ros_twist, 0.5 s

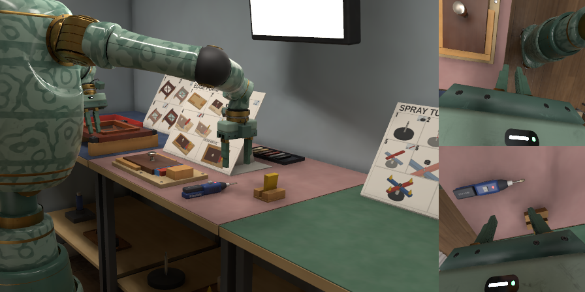R 441 -417 102, -1 0 -100, 96 -29 -1, 66. L 375 128 135, -11 -36 -93, -95 32 -1, 15. Base. Camera -733 -1250 486, 77 59 -23, 61 -79 1

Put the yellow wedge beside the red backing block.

right_twist: {linear: {x: 0.085, y: -0.166, z: 0.029}, angular: {x: -0.01, y: -0.01, z: 0.12}}
right_gripper: {position: 0.066}
left_twist: {linear: {x: 0.000, y: 0.000, z: 0.000}, angular: {x: 0.00, y: 0.00, z: 0.00}}
left_gripper: {position: 0.015}
cmd_vel: {linear: {x: 0.000, y: 0.000}, angular: {z: 0.000}}
